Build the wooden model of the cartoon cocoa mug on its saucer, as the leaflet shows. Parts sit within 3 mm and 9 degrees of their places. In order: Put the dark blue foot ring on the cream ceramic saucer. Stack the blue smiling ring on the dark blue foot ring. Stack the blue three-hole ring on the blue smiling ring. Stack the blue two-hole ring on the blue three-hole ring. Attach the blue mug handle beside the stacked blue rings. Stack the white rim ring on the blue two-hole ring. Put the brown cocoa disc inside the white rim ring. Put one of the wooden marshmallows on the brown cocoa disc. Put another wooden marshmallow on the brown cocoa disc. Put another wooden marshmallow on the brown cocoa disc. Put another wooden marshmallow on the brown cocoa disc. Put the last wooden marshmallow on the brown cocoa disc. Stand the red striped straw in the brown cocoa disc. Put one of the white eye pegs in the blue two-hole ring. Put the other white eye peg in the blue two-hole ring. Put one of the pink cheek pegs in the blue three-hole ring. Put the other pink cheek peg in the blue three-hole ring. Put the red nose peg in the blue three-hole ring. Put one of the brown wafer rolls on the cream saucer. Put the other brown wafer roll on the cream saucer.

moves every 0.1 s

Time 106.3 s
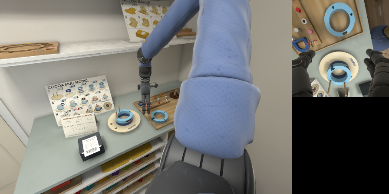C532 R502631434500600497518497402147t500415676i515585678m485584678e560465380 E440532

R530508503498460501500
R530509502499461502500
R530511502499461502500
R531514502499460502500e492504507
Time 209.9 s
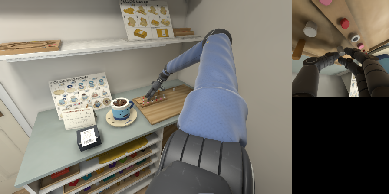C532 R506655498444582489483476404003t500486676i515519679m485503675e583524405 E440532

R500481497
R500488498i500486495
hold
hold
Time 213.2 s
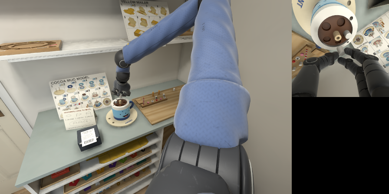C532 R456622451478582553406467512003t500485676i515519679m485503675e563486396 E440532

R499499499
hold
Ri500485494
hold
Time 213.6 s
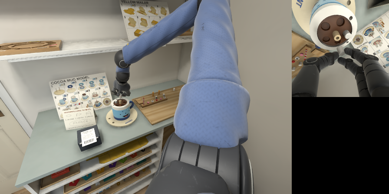C532 R456622451478582553406467512003t500485676i515519679m485503675e563486396 E440532

R500499498
R500504497500501500500
R499510496499501500500
R499512497
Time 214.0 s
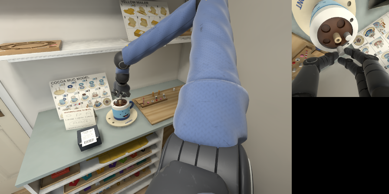C532 R455624451479582553406467513003t500485676i515519678m485503675e561488397 E440532

R500510498
R501505498
hold
hold
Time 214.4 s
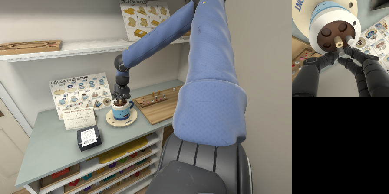C532 R455628450479582553406467513003t500485676i515519678m485503675e561489398 E440532

hold
hold
R500499499
R499500499501500499500
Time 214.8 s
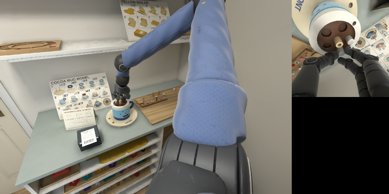C532 R455628450479582553406467513003t500485676i515519678m485503675e561490399 E440532

R499501499501500498500
R499501498
R500501498
R501501498
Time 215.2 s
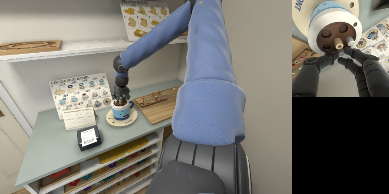C532 R455629451480582553406469513003t500485676i515519678m485503675e558489399 E440532

hold
hold
hold
Rt500504499i500493498
Rt500499500i500499500
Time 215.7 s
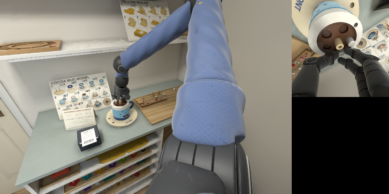C532 R455629450480582553406469513003t500485676i515519678m485503675e558489399 E440532

Rt500499500i500502500m500502500
Rt500498499i500503499m500503500
Rt500497499i500504499m500505500
Rt500495500i500505500m500512502
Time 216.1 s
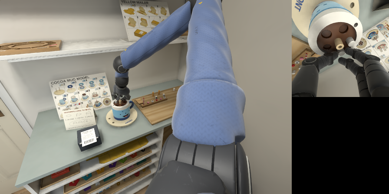C532 R455629450480582553406469513009t500482676i515522678m485505674e558489399 E440532

Ri500503500m500513502
Ri500499500m500511503
R501496499t500497501i500496500m500507502
R501490499t500497501
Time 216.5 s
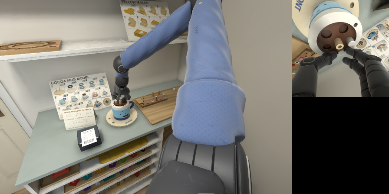C532 R455629451480582553406469513019t500479676i515523678m485518677e558489399 E440532

R500485498e503496496
R500483497m500502500e503494495
R500487498t500501500e503497497
R501493499t500501500
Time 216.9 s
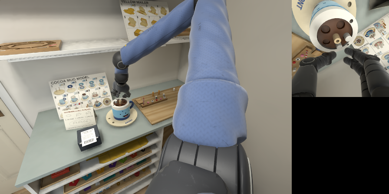C532 R455623450480582553406469513021t500477677i515521678m485520678e560486397 E440532

hold
hold
hold
hold
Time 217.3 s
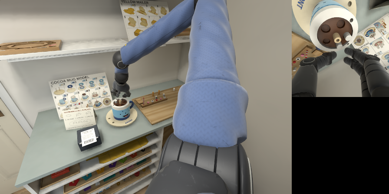C532 R455623450480582553406469513020t500478677i515521678m485521678e560486396 E440532

hold
R500497498
hold
hold
hold
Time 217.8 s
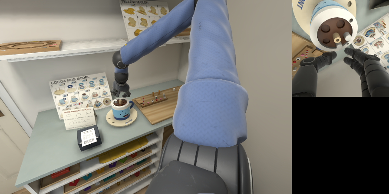C532 R455623450480582553406469513020t500478677i515521678m485521678e560485396 E440532

R509498505500496499500t500497500i500503500m500502501
R518499512499491498500e531511497
R529500520498486498500i500502500m500502500e532498488
R536500527498483497500e529489482
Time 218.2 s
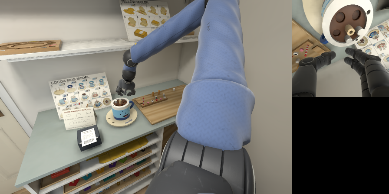C532 R462623456476583550404471502025t500475677i515523678m485523678e569485393 E440532

R541500532498480497500e534498484
R545504535498477497500e538509489
R548506538498476498500e534513493
R550509539499475499500e525515497
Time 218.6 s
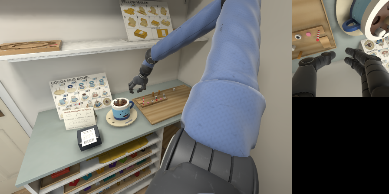C532 R483625474463586535409475467026t500475677i515523678m485523678e583486387 E440532

R549511538500475499500e517517502
R549512538501475500500e512521508
R548513538501476501500e507526513
R547516537502477502500e504533518
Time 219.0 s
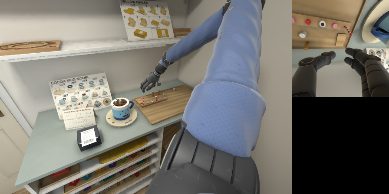C532 R501630489453586522425475439026t500475677i515523678m485523678e589492389 E440532

R546521537503478502500
R545525536503478503500
R540529531503481503500
R533533525503485503500
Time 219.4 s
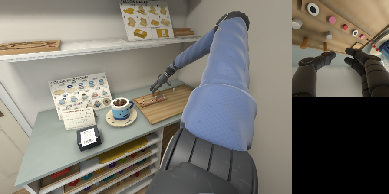C532 R520641504445583508450475417026t500475677i515523678m485523678e589509397 E440532

R521529516502490502500
R510523507502496501500
R503511501502499500500
R500503497501500500500
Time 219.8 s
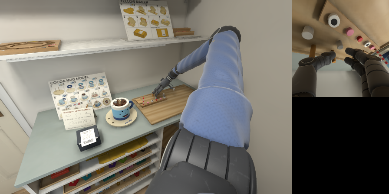C532 R525652509442582504460476412026t500475677i515523678m485523678e589522402 E440532

R500498498
hold
hold
hold
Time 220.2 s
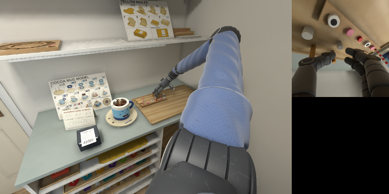C532 R526652509442582504459476412026t500475677i515523678m485523678e589522402 E440532

hold
R499497498
hold
hold
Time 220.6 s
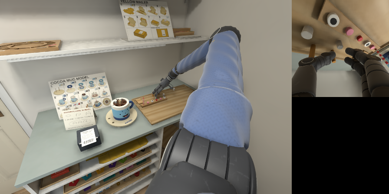C532 R525652509443582504459476412026t500475677i515523678m485523678e589522402 E440532

R501504497
R501510496
R501512496
R501509497
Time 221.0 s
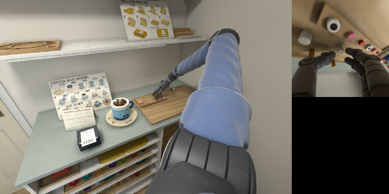C532 R526657509442582504459475412026t500475677i515523678m485523678e589524403 E440532

hold
R500499498
hold
hold
Rt500505500i500495500m500496500
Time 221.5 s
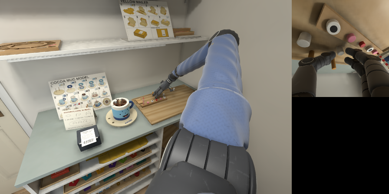C532 R526658509442582504459476412026t500475677i515523678m485523678e589525403 E440532

Rt500506500m500495500
Rt500506500i500495500
Rt500506500i500494500m500495500
Rt500506500i500494500m500495500
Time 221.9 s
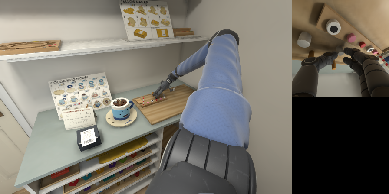C532 R526658509442582504459476412014t500481677i515518679m485518678e589525403 E440532

Rt500501499i500499499m500495500
Ri500500499m500495500
Rm500495500
Rm500495500
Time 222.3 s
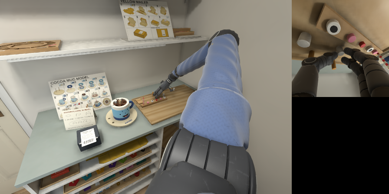C532 R526658509442582504459476412012t500482677i515519679m485513678e589525403 E440532

Rm500495500
Rt500502499i500497499m500499499
Rt500506498i500494498m500497498
Rt500510496i500491497m500495497
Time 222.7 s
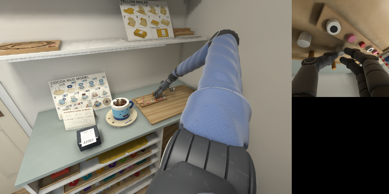C532 R526658509442582504459476412008t500482676i515519678m485508677e589525403 E440532

Rt500511496i500490496m500494497
R500497498i500489496
R500490498
R500482498t500508497i500488496m500499500
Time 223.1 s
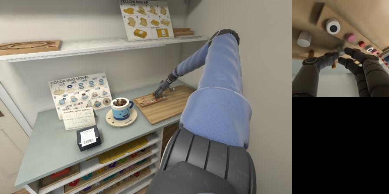C532 R526656509442582504459476412003t500485675i515519678m485503674e589524402 E440532

R500479498
R500480498
R501487499
hold
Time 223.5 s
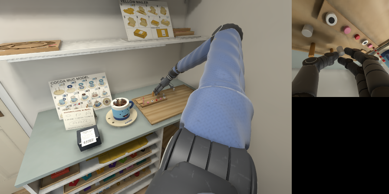C532 R526650509443582504459476412003t500485675i515519678m485503675e589519401 E440532

hold
hold
hold
hold
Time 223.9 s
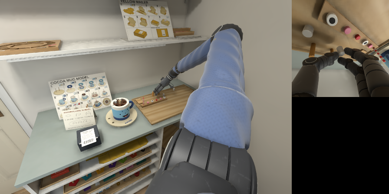C532 R526650509443582504459476412003t500485675i515519678m485502675e589520401 E440532

R500497497
hold
hold
hold
R499488496500501500500
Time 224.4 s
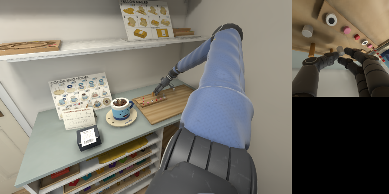C532 R526650509443582504459476412003t500485675i515519678m485502675e589519401 E440532

R495478493500503500500e498489497
R485467484500508500500
R476464473499514500500
R467464465498519500500
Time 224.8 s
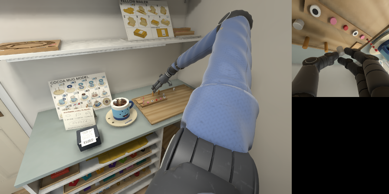C532 R519638502443582511448475418003t500485675i515519678m485502675e591506394 E440532

R462470460498522500500
R459475457498523501500
R458479456498524501500i500487495e504477484
R457482455498525501500e498481489
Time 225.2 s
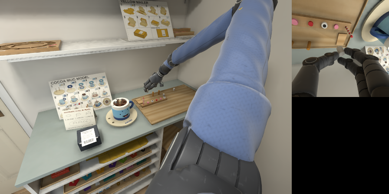C532 R505629488448582526426473438003t500485675i515519678m485502675e595491384 E440532

R456484455499525501500e495486494
R455486455499525501500e490492500
R455487455499525502500e483494507
R458490457499524502500e475496512
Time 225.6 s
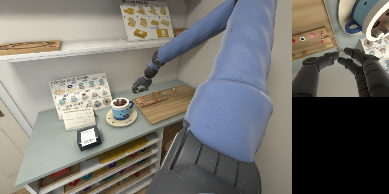C532 R483623467462581544408470475003t500485675i515519678m485502675e591485383 E440532

R460491460499522502500e471502518
R464494464499520502500e470507521
R470495470499517501500e470509522
R474497473499515501500e473517524
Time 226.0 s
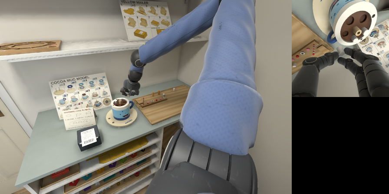C532 R469621452475581552405468504003t500485675i515519678m485502675e578486390 E440532

R475496474500515501500e473523526
R477497477500514501500e469521524
R478499479500512501500e461506517
R479499479500512501500e451491510
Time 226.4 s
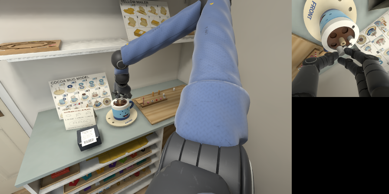C532 R459621441484581556409466524003t500485675i515519678m485502675e563490398 E440532

R480500480500511501500
R483501483500509501500
R490501489500506500500
hold
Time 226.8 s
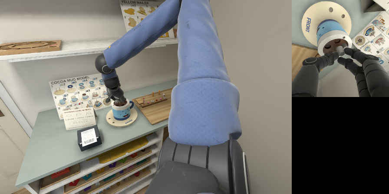C532 R453622435492581558413466536003t500485675i515519678m485502675e544484399 E440532

hold
hold
R500498498
Rt500507498i500486495
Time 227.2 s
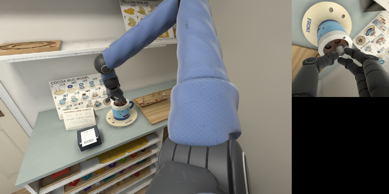C532 R452622435492581557413466536003t500485675i515519678m485502675e543484398 E440532

hold
R499499498
hold
hold
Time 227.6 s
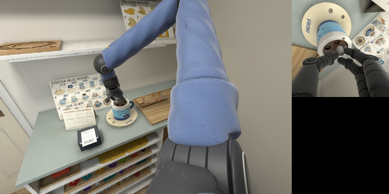C532 R452622435492581557413466536003t500485676i515518678m485502675e543484399 E440532

R500504499500500499500
R499510499500500498500
R499512498
R500510498500500499500
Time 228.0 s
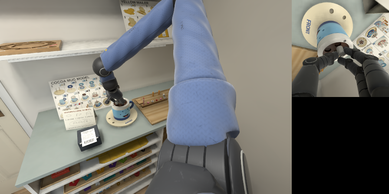C532 R452626435494582557413468536003t500485676i515518678m485502675e539485400 E440532

R501505498
hold
hold
hold
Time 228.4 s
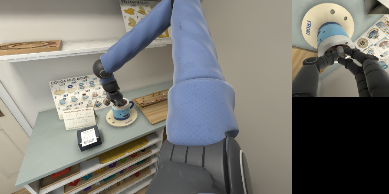C532 R452628435494582557412468536003t500485676i515518678m485502675e538485400 E440532

hold
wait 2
R501499499
hold
hold
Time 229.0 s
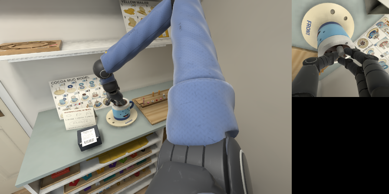C532 R452628435494582557412468536003t500485676i515518678m485502675e538486400 E440532

hold
hold
R499499498
R499500498500500499500
R500501498
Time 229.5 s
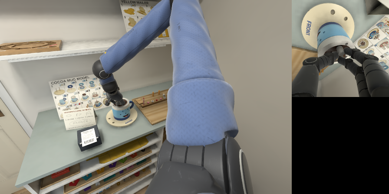C532 R452629435495582557412469536003t500485676i515518678m485502675e537486400 E440532

R500501498
R500500498
R501500498
hold
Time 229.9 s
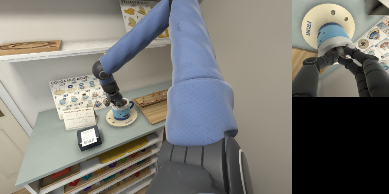C532 R452630435495582557412469536003t500485676i515518678m485503675e536486401 E440532

R500498499t500509497m500498500
R500498499
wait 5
R501499499t500507497i500489496
Rt500503499i500496499m500499500
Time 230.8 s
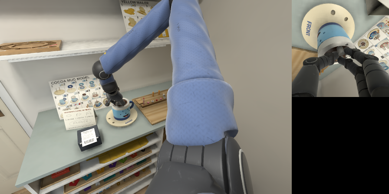C532 R452629435495582557412469536003t500485676i515519678m485502675e536486400 E440532

Rt500499500i500501500m500501500
Rt500498500i500502500m500502500
Rt500497500i500503500m500504500
Rt500496500i500503500m500505501
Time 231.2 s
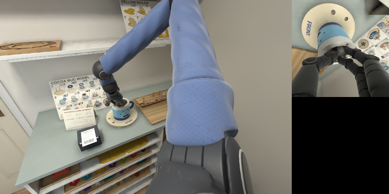C532 R452630435495582557412469536007t500483676i515521679m485503674e536486401 E440532

Rt500494500i500504499m500516502
Rt500496500i500501499m500515502
Rt500498500i500498500m500512502
Ri500497500
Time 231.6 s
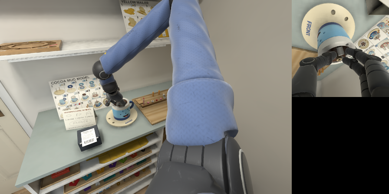C532 R452630435495582557412469536020t500478676i515524678m485517676e536486400 E440532

hold
R501492499
R501485499m500501501
R501481498
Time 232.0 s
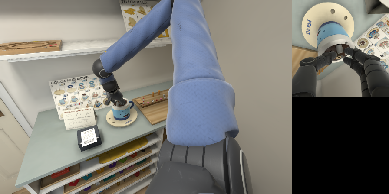C532 R452628435495582557412469536020t500478676i515521678m485520677e538485399 E440532

R500483497
R500489498
R500496499500500500500
hold
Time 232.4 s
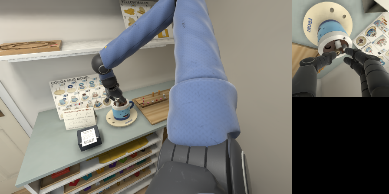C532 R452622435495582557412469536021t500478677i515521678m485521678e540483398 E440532

hold
R499498499500494500500
R497497500500486500500
R496498501500478500500
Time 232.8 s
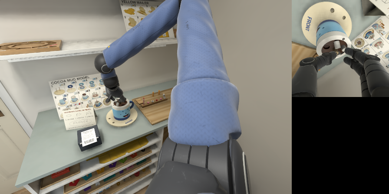C532 R451622435489582556409469527021t500478677i515521678m485521678e547485399 E440532

R494498502500473500500
R493499503500473500500
R493499503501477500500e551538504
R495503500501486500500
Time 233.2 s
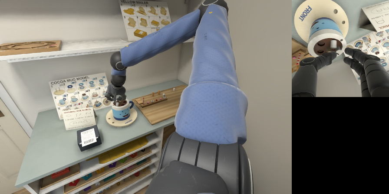C532 R447622437469582548405469492021t500478677i515521678m485521678e569500401 E440532

R497508498
R499508497500499501500
R500504497
R501500496
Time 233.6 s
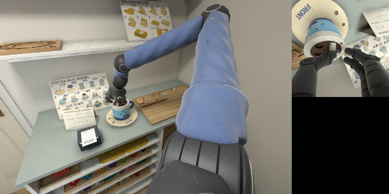C532 R447625437467582547406469487020t500478676i515521678m485521678e572504403 E440532

R500499496500500500500
R499498496
R499498496
R500498495
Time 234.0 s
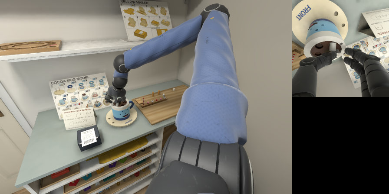C532 R446625436467582547406469487021t500478676i515521678m485521678e571503403 E440532

R500499495
R499499495
R499500494
hold
